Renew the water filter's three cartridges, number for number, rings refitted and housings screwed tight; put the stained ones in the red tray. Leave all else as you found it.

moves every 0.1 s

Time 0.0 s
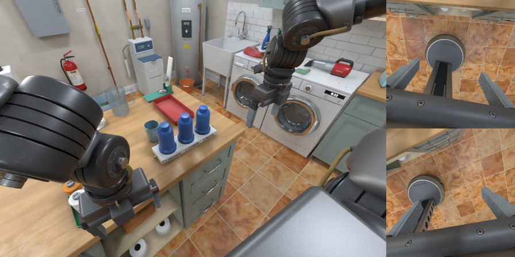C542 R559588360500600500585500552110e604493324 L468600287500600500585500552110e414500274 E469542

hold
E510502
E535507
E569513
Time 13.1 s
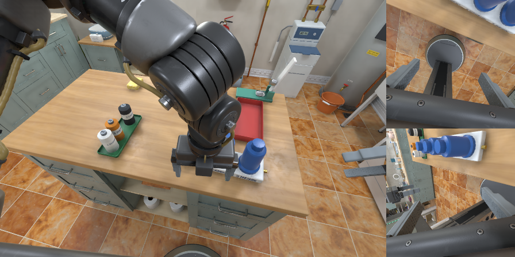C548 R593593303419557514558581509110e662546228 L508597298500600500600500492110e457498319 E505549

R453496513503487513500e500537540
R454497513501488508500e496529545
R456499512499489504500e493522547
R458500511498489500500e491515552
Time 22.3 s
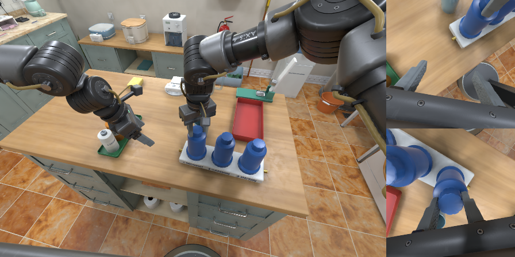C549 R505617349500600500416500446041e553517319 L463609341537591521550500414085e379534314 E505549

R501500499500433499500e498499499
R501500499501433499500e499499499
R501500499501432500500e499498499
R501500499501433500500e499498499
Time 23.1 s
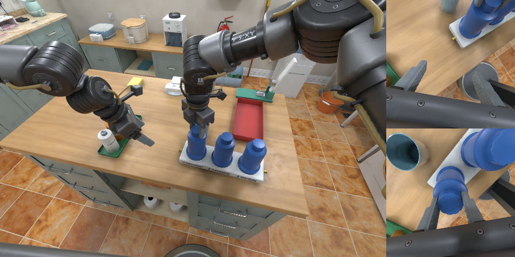C549 R505617349500600500569500428041e552516318 L463609341537591521550500414085e379534314 E505549

R501500500501463500500
R501500500501481500500
hold
hold
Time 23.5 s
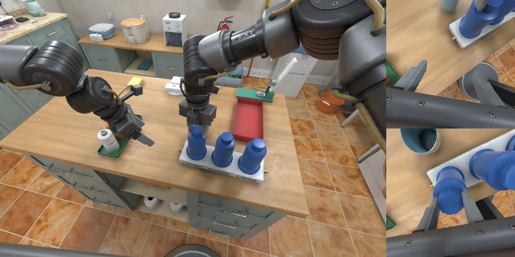C549 R505617349500600500589500455041e551515318 L463609341537591521550500414085e379534314 E505549

hold
R501500500501500500511
hold
hold
hold
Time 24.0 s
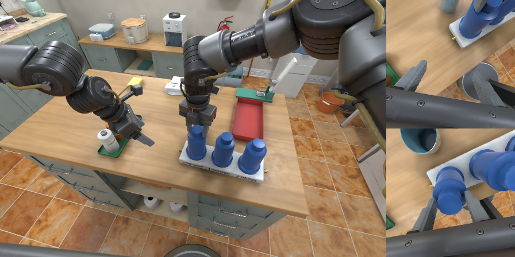C549 R505617349500600500589500455052e551515318 L463609341537591521550500414085e379534314 E505549

R500499500500508500500
R499499500500523500500
R499500500500540500500
R500500500500554500500
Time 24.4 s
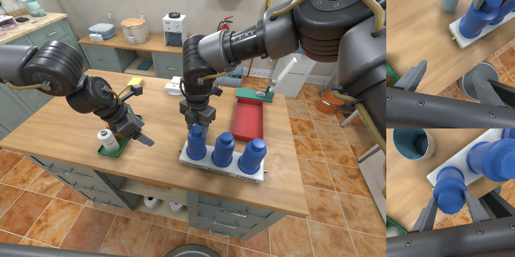C549 R505617349500600500574500433052e552517319 L463609341537591521550500414085e379534314 E505549

R501500500500561501500
R501500500500565501500
R500500500501566500500
R500500500500567500500
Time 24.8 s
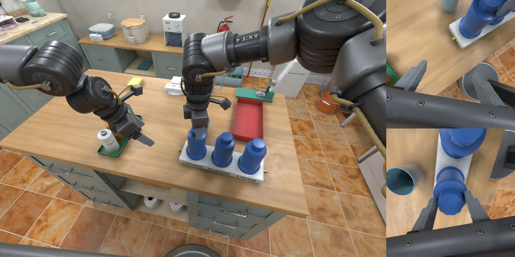C549 R505617349500600500501500400052e556522321 L463609341537591521550500414085e379534314 E505549

R500500499500566500500
R500500500500566500500
R500500500500566500500e500504501
R500500500500566500500e498498499
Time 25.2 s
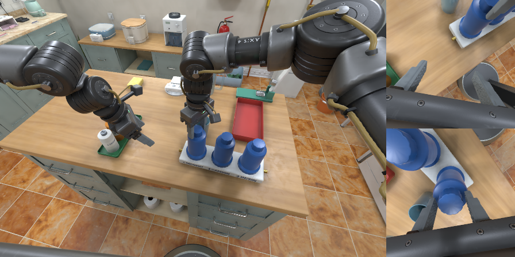C549 R505617349500600500424500435052e557528323 L463609341537591521550500414085e379534314 E505549

R500500500500566500500e498497499
R500500499500566500500e499500500
R500500499500566500500e500500500
R501500500500566500500e500500500
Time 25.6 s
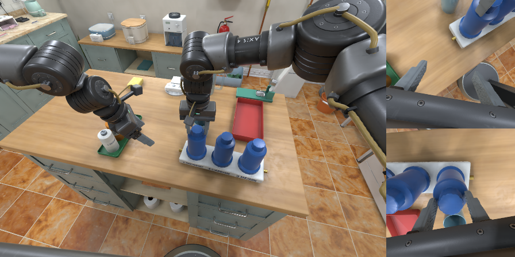C548 R505617349500600500401500517052e557527323 L463609341537591521550500414085e379534314 E505549

R500500500500566500500e500501500
R500500500500565500500e500503501
R500500499500566500500e499500500
R500500499500566500500e500497499
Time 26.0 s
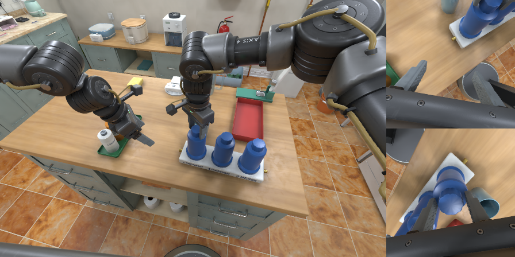C549 R505617349500600500449500586052e557528323 L463609341537591521550500414085e379534314 E505549

R501500500500567500500e500497499
R500500500500566500500e500500500
R500500500500566500500e501503501
R500500500500567500500e500500500
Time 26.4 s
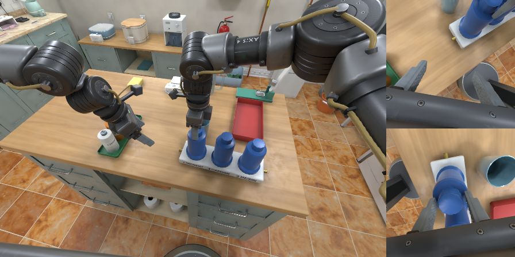C549 R505617349500600500534500594052e557527323 L463609341537591521550500414085e379534314 E505549

R500500500500561500500
R500499500500552500500
R500500499500537500478e503507502
R501500500500519500500
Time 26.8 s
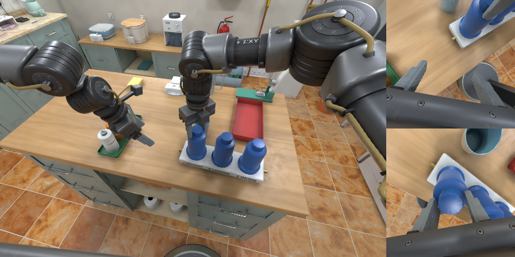C549 R505617349500600500586500551052e557529323 L463609341537591521550500414085e379534314 E505549

R501500500500506500500
hold
hold
hold
R500500500500492500500
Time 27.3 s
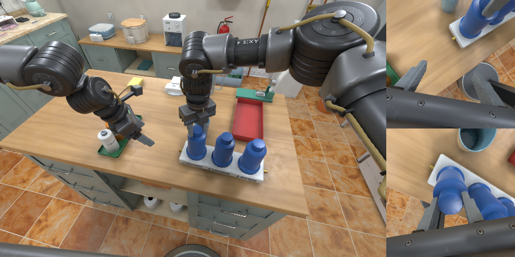C549 R505617349500600500589500546041e558529324 L463609341537591521550500414085e379534315 E505549

R500500500500477500500
R500500500500459500500
R500499500500445500500e496485495
R500499500500436500500
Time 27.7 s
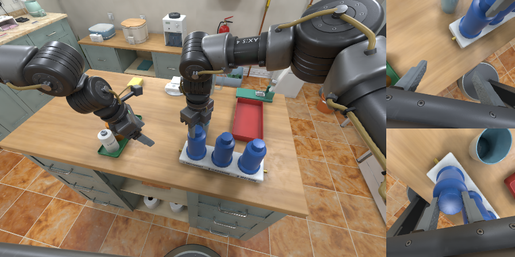C548 R505617349500600500560500580041e557527323 L463609341537591521550500414085e379534315 E505549

R500499500500433500500
R500499500500432500500e493482494
R500499500500432500500
R500499499500432500500
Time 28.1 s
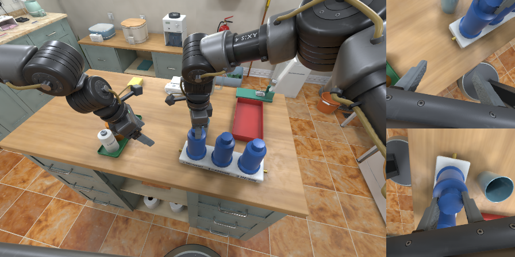C549 R505617350500600500476500597041e554520320 L463609341537591521550500414085e379534314 E505549

R500499499500433500500
R500499499500433499500e495493496
R500499499500433499500e497497498
R500499499500432499500e499501500
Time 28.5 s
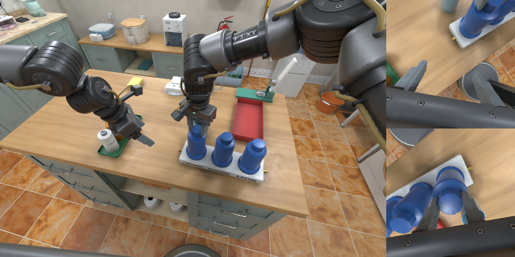C549 R505616349500600500409500542041e553517319 L463609341537591521550500414085e379534314 E505549

R500499499500433499500e499499499
R501499499500433499500e498498499
R501499499500433499500e499498499
R501499499500433499500e499500500
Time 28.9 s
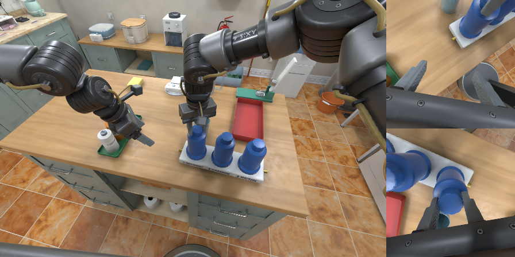C549 R505616349500600500410500456041e553516319 L463609341537591521550500414085e379534314 E505549

R501499499500432499500
R501499499500433500500e498498499
R501499499501433500500e500500500
R501499499501432500500e501500500
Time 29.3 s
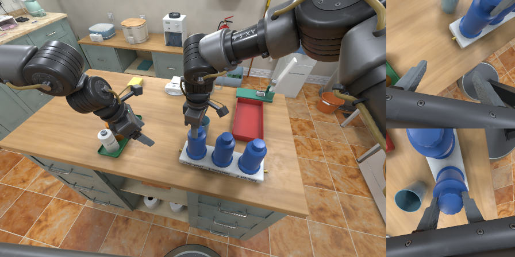C549 R505616349500600500478500402041e552516318 L463609341537591521550500414085e379534314 E505549

R501499499500433500500e499500500
R501499499500432500500e500500500
R501499500500432500500
R501499500500438500500
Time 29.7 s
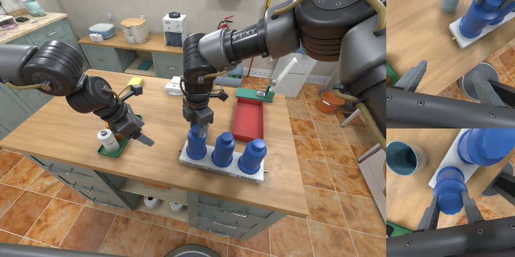C549 R505616349500600500562500421041e552515318 L463609341537591521550500414085e379534314 E505549

R501499500500447500500
R501499500501463500500
R501499500501480500500
hold
